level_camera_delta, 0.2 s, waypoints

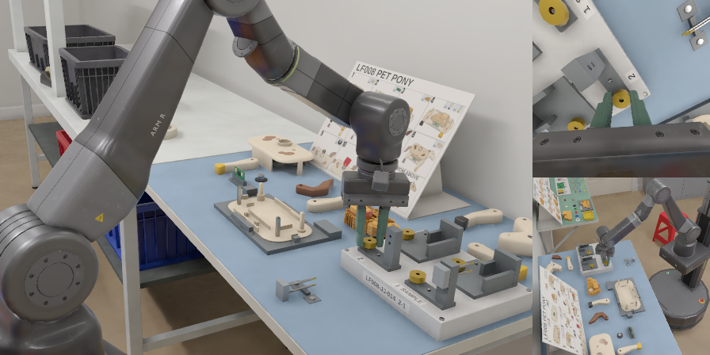R 200 483 978, 0 100 0, -100 0 2, 24. Base. Camera 545, 1 36 93, 100 -3 0

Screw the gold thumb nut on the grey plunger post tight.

R501501500500557500493 B500500500
